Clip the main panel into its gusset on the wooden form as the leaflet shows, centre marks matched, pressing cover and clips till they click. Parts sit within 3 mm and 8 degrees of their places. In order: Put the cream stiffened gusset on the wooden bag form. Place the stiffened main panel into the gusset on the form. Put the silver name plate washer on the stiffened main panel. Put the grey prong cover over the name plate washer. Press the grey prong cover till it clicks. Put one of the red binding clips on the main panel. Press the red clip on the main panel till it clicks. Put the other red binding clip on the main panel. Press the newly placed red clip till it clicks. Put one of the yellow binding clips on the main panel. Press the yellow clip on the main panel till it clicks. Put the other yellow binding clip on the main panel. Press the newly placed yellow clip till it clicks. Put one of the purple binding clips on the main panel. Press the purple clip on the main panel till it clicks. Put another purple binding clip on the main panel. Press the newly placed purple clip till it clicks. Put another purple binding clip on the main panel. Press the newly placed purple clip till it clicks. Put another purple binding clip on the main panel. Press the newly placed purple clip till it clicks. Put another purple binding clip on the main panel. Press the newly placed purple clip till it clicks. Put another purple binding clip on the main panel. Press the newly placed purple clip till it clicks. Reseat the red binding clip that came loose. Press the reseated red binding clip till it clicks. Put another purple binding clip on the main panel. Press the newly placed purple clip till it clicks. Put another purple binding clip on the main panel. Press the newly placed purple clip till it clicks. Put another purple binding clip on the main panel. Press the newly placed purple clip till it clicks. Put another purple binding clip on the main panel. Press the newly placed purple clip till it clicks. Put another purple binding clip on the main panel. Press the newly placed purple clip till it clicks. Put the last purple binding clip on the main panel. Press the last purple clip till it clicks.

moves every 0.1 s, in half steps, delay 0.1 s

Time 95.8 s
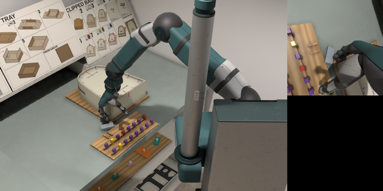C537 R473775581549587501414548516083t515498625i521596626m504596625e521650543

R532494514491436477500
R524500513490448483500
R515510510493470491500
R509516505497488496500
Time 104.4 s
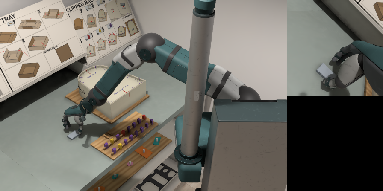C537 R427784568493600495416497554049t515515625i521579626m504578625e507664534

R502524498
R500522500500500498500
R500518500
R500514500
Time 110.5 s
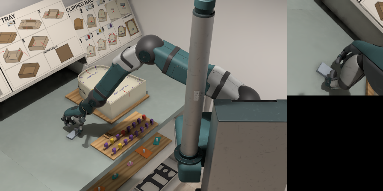C537 R427786569492600496415496553010t517529605i518565605m506544572e507666534

hold
R500508498500500498500i500501500
R500520498497500496500
R500528498
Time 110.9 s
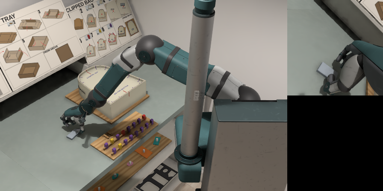C537 R427786569493600495415496553026t516519607i516575608m506544574e507667534

R502530498500500498500
R500526500
R500522500
R500516500500500500500
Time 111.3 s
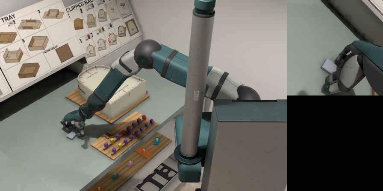C537 R426792568494600495415498553026t516519606i516575608m506544574e505671535

R500512500
hold
R500502500
hold
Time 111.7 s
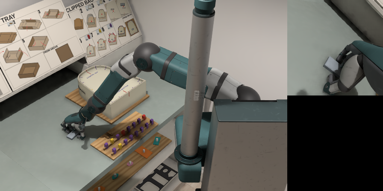C537 R426795568495600495415498553026t516519606i516575608m506544574e505674535

hold
Rt501505500i501495500
hold
Ri501495500
Rt500502500i500495500
Ri500495500
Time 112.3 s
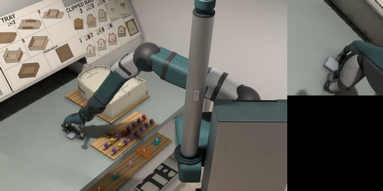C537 R426795568495600495415498553019t517523606i517570608m506544574e505674535

Rt500502500i500495500
Ri500497500
Rt500501500i500498499m500500499
Rt500502499i501497498m500500497
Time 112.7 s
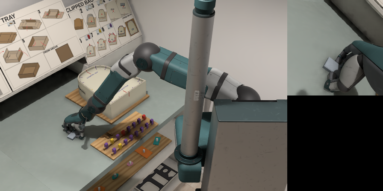C537 R426795568495600495415498553016t517524607i517566608m506544574e505674535

hold
Rt500504499i501496499m500500497
Rm500500497
Rm500500497
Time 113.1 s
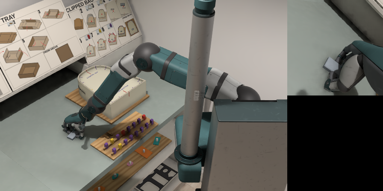C537 R426795568495600495415498553015t517525606i518566608m506544571e505674535

Ri500495498m500500497
hold
R502498500t500502499m500500497
R502494500
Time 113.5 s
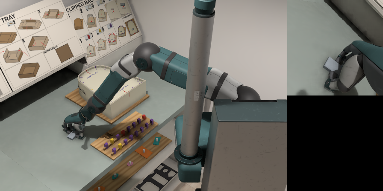C537 R426795568495600495415498553014t517526607i517566608m506544567e505674535

R500488500
R500482500
R500480500
R500480500
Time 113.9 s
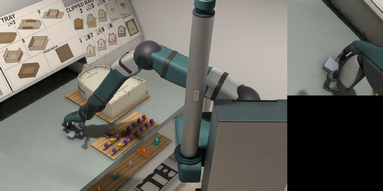C537 R427792568494600495415498553015t517526607i517566608m506544565e505672535

R500482500
R502482500
R500486500
R500492500
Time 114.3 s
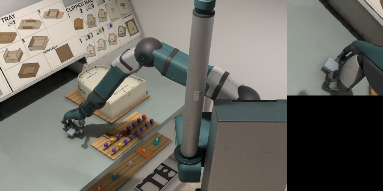C537 R427788568494600495415498553015t517526607i517566608m506544565e506669534

R500498500
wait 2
R502490500
R506480501
R527470505498504500500
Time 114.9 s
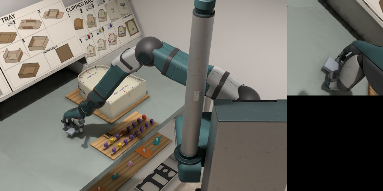C537 R427787568495600495415498553015t517526607i517566608m506544565e506667534

R552464509496510501500
R577456516494514501500
R593448518494518501500
R606442520494520501500
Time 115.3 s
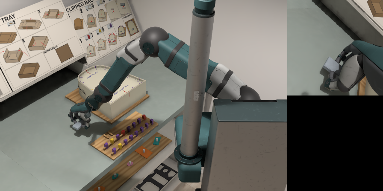C537 R434781569494600493418499557015t517526607i517566608m506544565e511657535

R610440520496520501500
R612438522496520501500
R612440524496522501500
R610442522496522501500
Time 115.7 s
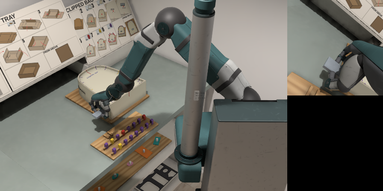C537 R458768573490599491428499569015t517526607i517566608m506544565e524640536

R604444521496520499500
R589452519498518498500
R571462517498514498500
R548474512498510498500
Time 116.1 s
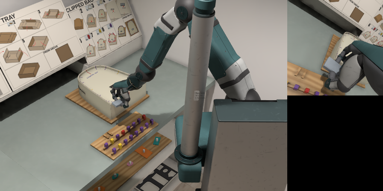C537 R478756577488599490438500579015t517526607i517566608m506544565e538628534

R531484508
R517492504500502498500
R506498503
hold
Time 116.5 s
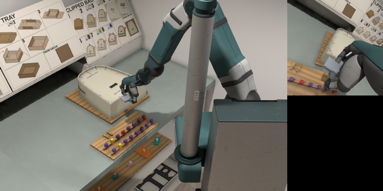C537 R485752578488599490442501582015t517526607i517566608m506544565e543624532

hold
hold
B507500493
B520500482
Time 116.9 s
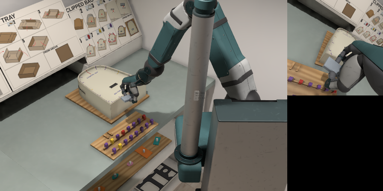C537 R486752579489599490442501582015t517526607i517566608m506544565e543624532

B534499469
R501502508 B546498457
B556497449
B562497445
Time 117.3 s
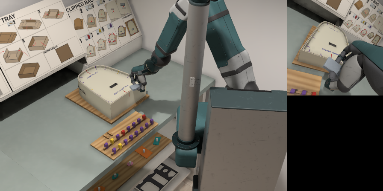C537 R494752598488599491449501586015t517526607i517566608m506544565e548624547

B564497443
R502500502 B563497443
B558497447
B550498455
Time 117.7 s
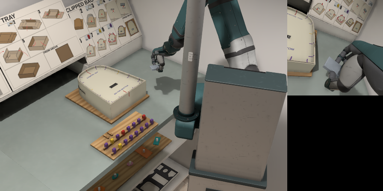C537 R516752637487599493464502593015t517526607i517566608m506544565e561624577

B538499466
R497498496 B525499478
B511500490
B503500503
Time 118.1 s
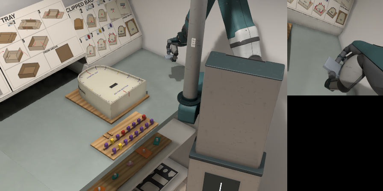C537 R534752660486599495474502597015t517526607i517566608m506544565e572624596

B502500515
R500500498 B504500526
B507500536
B508500545
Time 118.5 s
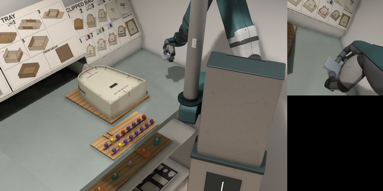C537 R529752658486599494469501595015t517526607i517566608m506544565e570624596

R498500498 B510500554
B512500562
B513500569
B514501575
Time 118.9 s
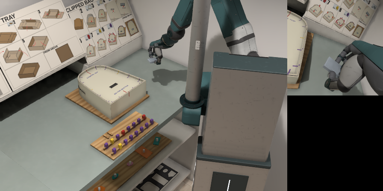C537 R511752651487599492454501589015t517526607i517566608m506544565e563624597

B515501579
B516501582
R500500500 B516501585
B516501586
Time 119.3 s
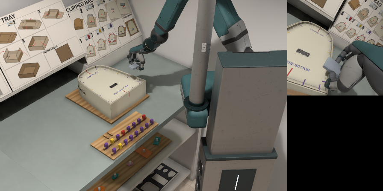C537 R489752637489599489435502576015t517526607i517566608m506544565e552624596

B516501585
B516501582
B515501579
B514501574
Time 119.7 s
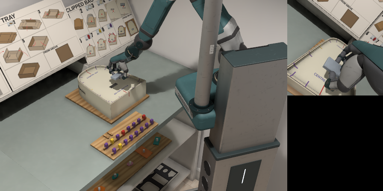C537 R470752616492599487419502559015t517526607i517566608m506544565e541624592

B513501568
B512500560
B510500551
B508500542
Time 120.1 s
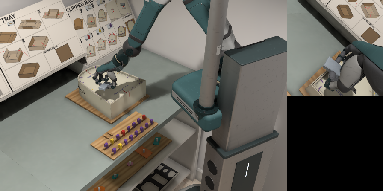C537 R459752598495599486410502543015t517526607i517566608m506544565e533624586

R500498500 B506500533
B504500523
R500500502 B503500512
R500500502
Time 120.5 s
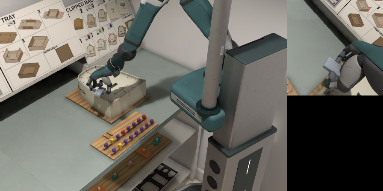C537 R455752589496599485406502535015t517526607i517566608m506544565e529624583

R500500502
hold
hold
R503502510500502500500 B500500500
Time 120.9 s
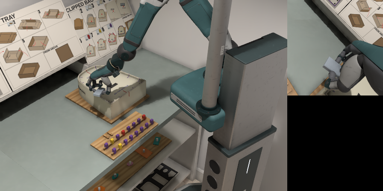C537 R455752588496599486406501534015t517526607i517566608m506544565e529624583

R507504523500506500500
R512510543500510500500
R517514564500516500500
R524520588500520500500
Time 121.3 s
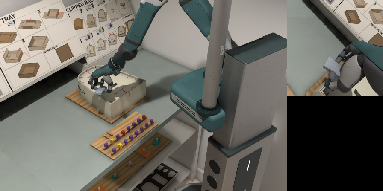C537 R456753593496599486407501538015t517526607i517566608m506544565e528624585

R530524607500524500500t499503498m500501499
R533524617500528500500
R533524615500528500500
R529526601502524500500
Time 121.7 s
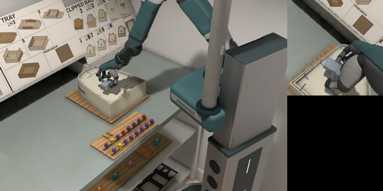C537 R462758615493599486417502555015t517526607i517566608m506545564e528627594

R523526580502518502500
R514524549502510500500
R509522523
R503514510
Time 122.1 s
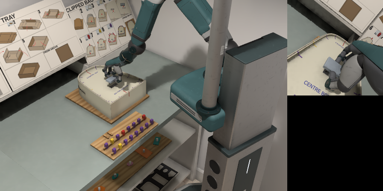C537 R466764628492599487423502564015t517526607i517567608m506545564e526631602

hold
hold
hold
R502506500500502502500
R502514500501504504500
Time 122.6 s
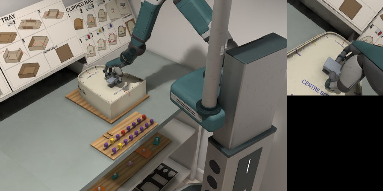C537 R466765629492599488423501564015t517526607i517567608m506545564e525632604

R502520500
R502518500500502502500
R502516500
R502512500
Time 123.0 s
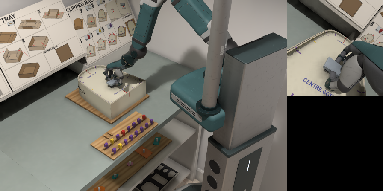C537 R466768629489599488424500565015t517526607i517567608m506545564e523634605

R500510500
R500510500
R500508500
R500508500
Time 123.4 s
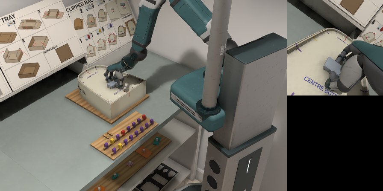C537 R466771629489599488424500565015t517526607i517567608m506545564e522636606

hold
hold
hold
R500500500t500501499i501497499
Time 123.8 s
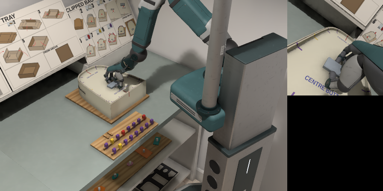C537 R466772629489599488424500565015t517526607i517567608m506545564e521637606

Rt500499500i500499500
Rt500498500i500502500
Rt499495501i499504500
Rt499492500i499509499m500499502
Rm500499505
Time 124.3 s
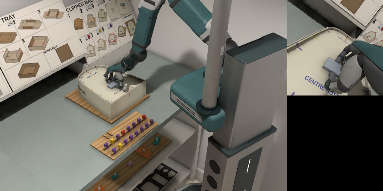C537 R466772629489599488424500565018t517523607i517569608m506545564e521637606

Rt500498499i500504499m500499507
Ri500501500m500500506
Rm500500505
hold
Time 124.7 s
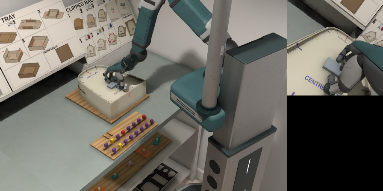C537 R466772629489599488424500565027t516518607i516575607m506543570e521637606

hold
R500486500
R500472500
R500466500
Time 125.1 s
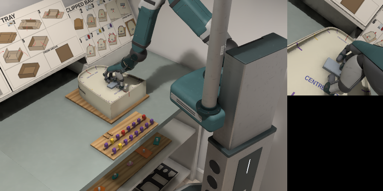C537 R466771629489599488424500565026t516518606i516576608m506543574e522636606

R500468500
R500480500
hold
hold
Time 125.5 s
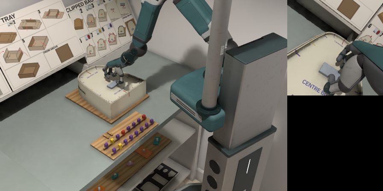C537 R466765629489599488424499565026t516519606i516576608m506543574e525632604

R500500500
Rt504503503i504494503m499496493
Rt506505504i504493504m499498491
Rt506504504i504492504m499498492
Rt505502504i503492503m500499496
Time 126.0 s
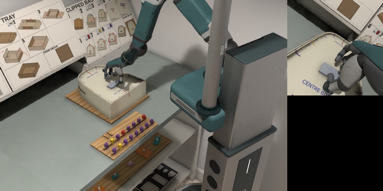C537 R466765629489599488424500565020t520521609i520571611m506541568e525632604

Rt503500503i502492502
Rt501499503i501492502
Rt499498503i500492501
Rt498498503i499492501
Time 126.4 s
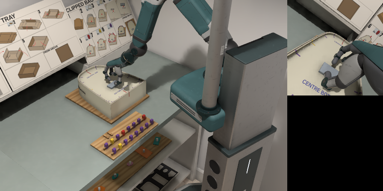C537 R466765629489599488424500565014t524522613i522562614m506540564e525632604

Rt498498504i499492501
Rt499498503i499492500
Rt499497503i499492500
Rt500497503i499491499
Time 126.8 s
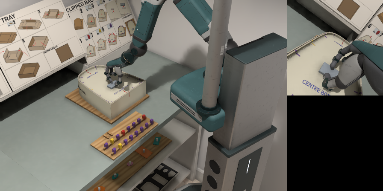C537 R466765629489599488424500565012t522520617i522553616m506540564e525632604

Rt500497503i499490497
Rt499497502i499491496
Rt499495503
Rt499493503i500498499
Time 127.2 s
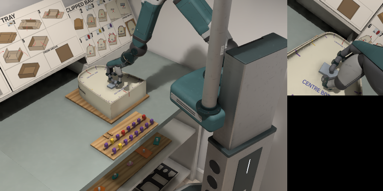C537 R466765629489599488424500565009t522516621i520540613m506540564e525632604

hold
hold
hold
hold
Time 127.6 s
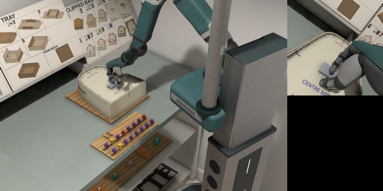C537 R466765629489599488424500565015t521509624i520538612m506540564e525632604

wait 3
R503498496495500491500
R505498493487500478500
R508498487476500459500
R512498482468500442500
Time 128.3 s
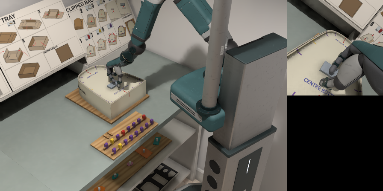C537 R467765628493599485424505565015t521509624i520538612m506540564e526631603

R512496482465500432500
R510500485465500434500
R507510491473500449500
R503520496484500468500
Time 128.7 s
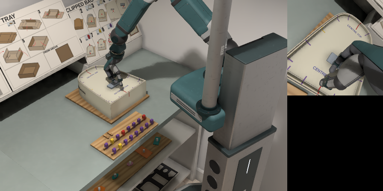C537 R471764624537585462438553558015t521509624i520538612m506540564e522636604

R502522500
R500520500
R502518500
R500518500500500500500
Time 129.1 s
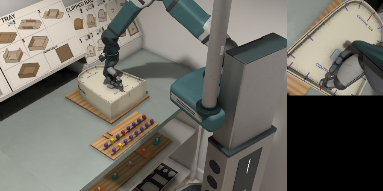C537 R472767623548576456447565554015t521509624i520538612m506540564e517642607

R502520498m500501501
R504522497i500504502m499502502
R504520497i500507504m499504504
Ri502511507m499505506
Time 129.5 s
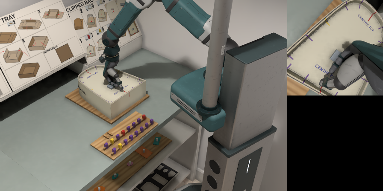C537 R471769623547577456446564554013t521509624i520534609m506539561e516643607

Ri503514509m500504507
Ri502516509m500503507
R504518497i501505503m501500503
R504508499i501505503m500500503
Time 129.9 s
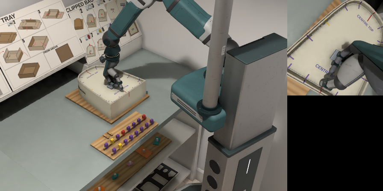C537 R472769623546577456445563555015t521509624i519537611m505540562e516643607

R508494497i500503502m500500503
R524478481500498498500t500499500
R543468460503496504500m499501501
R566474435505496507500m500500499
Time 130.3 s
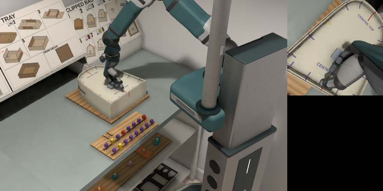C537 R472768622547577456446564554015t521509624i520539612m506540565e518640606

R584492418506496511500m500500498
R588522414506496513500
R582546421506494515500
R566568435506496515500
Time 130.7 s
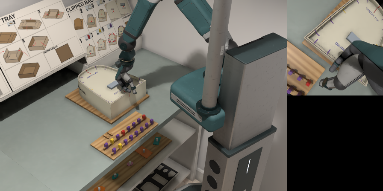C537 R489766606541582461439557555017t521508624i520540613m506540564e526629597

R550574451504496514500
R528564470
R512544486
R503522496
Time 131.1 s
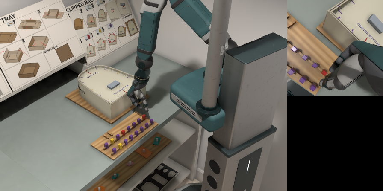C537 R499780596535587465432550554017t521508624i520540613m506540564e520634595

R502506498500500502500
R500500500
R500500500
R500502500
